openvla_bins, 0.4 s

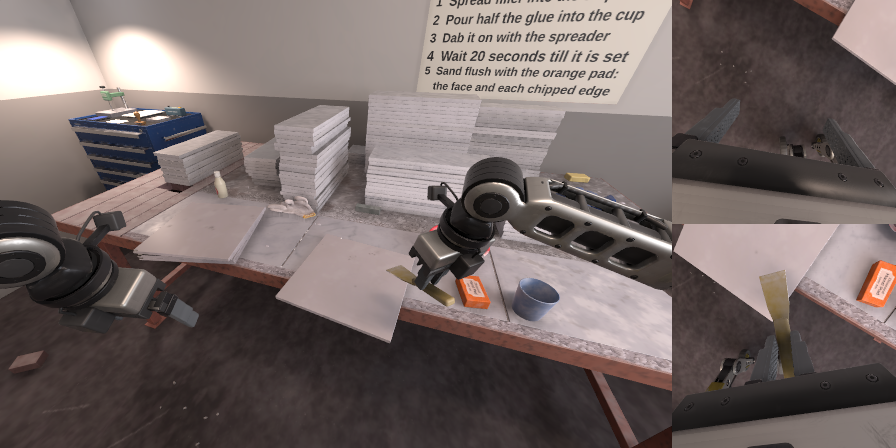R 165 99 459, -10 67 73, 91 -23 34, 18. L -282 140 396, 4 59 81, 99 6 -9, 110. Base. Head -9 34. Camera 1337, 0 -83 -55

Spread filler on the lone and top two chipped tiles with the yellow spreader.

128 128 128 128 128 128 0 128 128 128 128 128 128 255 59 122 158 128 128
